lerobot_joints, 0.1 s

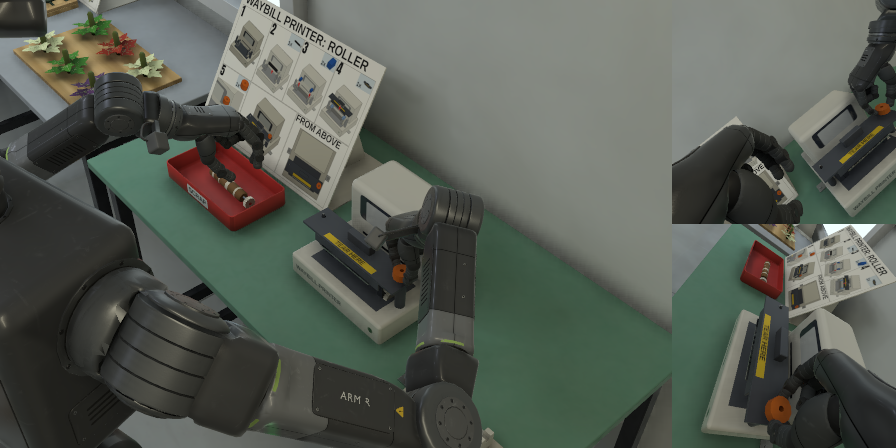R joints 41 36 -35 90 67 -73 -28, 515 -185 124, 0 0 -100, 56 83 -1, 11, tips 14 29 124, 16 66 125, 6 43 71, -10 40 63, -21 39 57. L joints 35 35 -33 125 37 -72 27, 462 87 242, 25 -24 -94, -83 44 -34, 30, tips 14 -24 124, 24 -69 125, 6 -69 125, -10 -40 66, -22 -39 60. Torso joints 363. Base. Camera -304 -647 1052, 61 44 -66, 58 -81 -1
{"right_j1.pos": 41.1, "right_j2.pos": 35.9, "right_j3.pos": -34.8, "right_j4.pos": 89.5, "right_j5.pos": 66.8, "right_j6.pos": -73.4, "right_j7.pos": -27.6, "right_grip.pos": 11, "right_thumb_x.pos": 14.2, "right_thumb_y.pos": 29.3, "right_thumb_z.pos": 123.7, "right_index_x.pos": 16.1, "right_index_y.pos": 66.1, "right_index_z.pos": 125.2, "right_middle_x.pos": 6.1, "right_middle_y.pos": 43.5, "right_middle_z.pos": 71.2, "right_ring_x.pos": -10.0, "right_ring_y.pos": 40.1, "right_ring_z.pos": 63.5, "right_little_x.pos": -20.8, "right_little_y.pos": 39.0, "right_little_z.pos": 56.9, "left_j1.pos": 34.9, "left_j2.pos": 34.7, "left_j3.pos": -33.5, "left_j4.pos": 125.3, "left_j5.pos": 36.7, "left_j6.pos": -71.6, "left_j7.pos": 27.5, "left_grip.pos": 31, "left_thumb_x.pos": 14.4, "left_thumb_y.pos": -24.4, "left_thumb_z.pos": 124.3, "left_index_x.pos": 23.7, "left_index_y.pos": -69.3, "left_index_z.pos": 125.2, "left_middle_x.pos": 6.1, "left_middle_y.pos": -69.1, "left_middle_z.pos": 125.4, "left_ring_x.pos": -10.1, "left_ring_y.pos": -40.4, "left_ring_z.pos": 66.2, "left_little_x.pos": -21.7, "left_little_y.pos": -38.8, "left_little_z.pos": 59.9, "t1.pos": 362.7, "forward.pos": 0.0, "left.pos": 0.0, "turn_left.pos": 0.0}

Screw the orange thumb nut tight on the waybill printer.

{"right_j1.pos": 35.5, "right_j2.pos": 34.4, "right_j3.pos": -33.2, "right_j4.pos": 100.4, "right_j5.pos": 42.6, "right_j6.pos": -74.2, "right_j7.pos": 9.3, "right_grip.pos": 0, "right_thumb_x.pos": 17.3, "right_thumb_y.pos": 47.0, "right_thumb_z.pos": 118.2, "right_index_x.pos": 18.1, "right_index_y.pos": 47.9, "right_index_z.pos": 119.3, "right_middle_x.pos": 6.1, "right_middle_y.pos": 43.5, "right_middle_z.pos": 69.0, "right_ring_x.pos": -10.0, "right_ring_y.pos": 40.1, "right_ring_z.pos": 61.1, "right_little_x.pos": -20.6, "right_little_y.pos": 39.6, "right_little_z.pos": 54.8, "left_j1.pos": 34.9, "left_j2.pos": 34.7, "left_j3.pos": -33.5, "left_j4.pos": 125.1, "left_j5.pos": 36.7, "left_j6.pos": -71.5, "left_j7.pos": 27.4, "left_grip.pos": 31, "left_thumb_x.pos": 14.6, "left_thumb_y.pos": -24.3, "left_thumb_z.pos": 124.3, "left_index_x.pos": 23.7, "left_index_y.pos": -69.3, "left_index_z.pos": 125.2, "left_middle_x.pos": 6.1, "left_middle_y.pos": -69.2, "left_middle_z.pos": 125.4, "left_ring_x.pos": -10.1, "left_ring_y.pos": -40.4, "left_ring_z.pos": 66.2, "left_little_x.pos": -21.5, "left_little_y.pos": -38.8, "left_little_z.pos": 60.0, "t1.pos": 363.2, "forward.pos": 0.0, "left.pos": -0.1, "turn_left.pos": 0.0}
